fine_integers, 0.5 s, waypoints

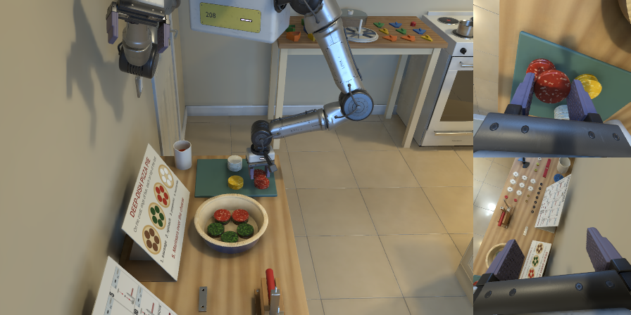R 609 22 727, 64 31 -70, 69 -63 35, 94. L 162 151 87, 0 0 -100, 56 -83 0, 50. Base. Camera 1296 525 1044, -74 -30 -60, -39 92 1
60892,2199,72723,25517,13413,12007,9400,16242,15102,8687,30025,9200,55,4982,0,0,0

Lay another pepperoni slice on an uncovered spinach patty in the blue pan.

60899,2202,72734,25518,13414,12006,9400,24909,13356,10033,31123,3990,-64,4751,-2,-7,1
